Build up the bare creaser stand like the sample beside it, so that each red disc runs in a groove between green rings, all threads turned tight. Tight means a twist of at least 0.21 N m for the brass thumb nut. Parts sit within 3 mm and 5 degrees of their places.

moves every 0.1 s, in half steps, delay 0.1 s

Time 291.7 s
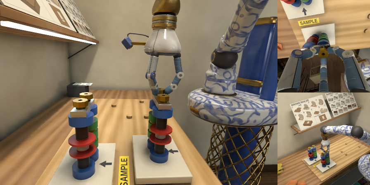C514 R515523353500600500563500577023t500479645i517510646m483509645e589446383

hold
R500502500500504500500
hold
Rt500508497i493495497m507494497
R500500500t500503499i498498499m502498499
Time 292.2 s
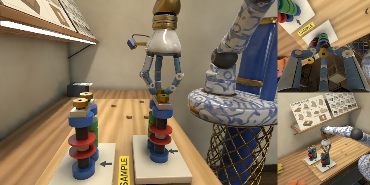C514 R516523353500600500583500555023t500479646i517509646m483509645e591448381

R500496500t500499500i501500500m499500500
R500490500t500499500i501501500m499501500
R500484500500494500500t500498500i501501500m499501500
R500486500500456500500t500498500i502501500m498501500
R500490500500414500500t500497500
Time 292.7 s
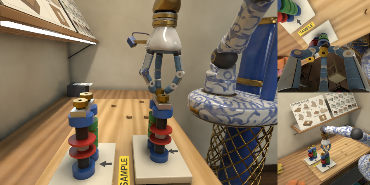C514 R516521353500600500582500557027t500477646i519511646m482511646e591447381

R500494500500392500500i503502500m497502500
R500498500500388500500t500498500i503502500m497502500
R500500500500390500500e486482520
R499498501500390500500m498501501
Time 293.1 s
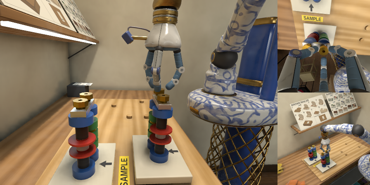C514 R516520353500600500525500597033t500474646i521512646m479512646e588442387

R500500500500388500500t500499501
R500500500500390500500
R500500500500390500500m499500500
R500498500500390500500
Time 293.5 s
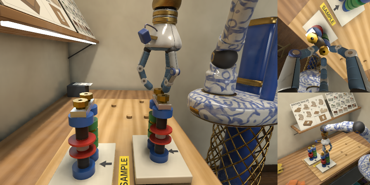C514 R516520353500600500446500584037t500473647i523513646m477513647e585439392

R500498500500390500500e486490517
R500500500500388500500
R500500500500390500500
R499498501501388499500
